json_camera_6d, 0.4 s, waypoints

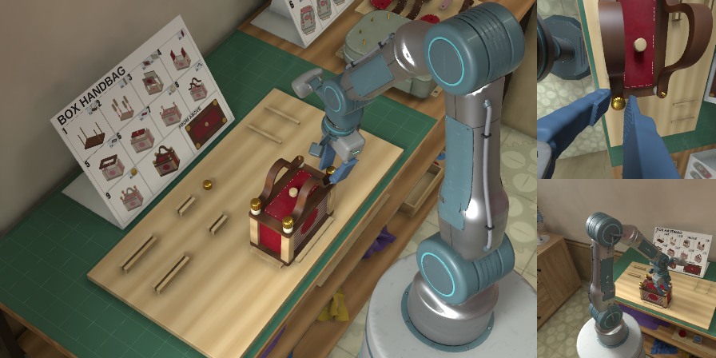R 126 -30 1640, -9 53 84, -55 -73 40, 25. Camera 1404, 0 -65 -76
{"arm": {"position": [0.126, -0.030, 1.640], "rotation": [-0.831, 0.426, -0.358, -0.549, -0.732, 0.403], "gripper": 0.025}}

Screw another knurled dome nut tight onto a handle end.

{"arm": {"position": [0.121, -0.024, 1.634], "rotation": [-0.134, 0.758, -0.638, -0.978, -0.205, -0.038], "gripper": 0.025}}
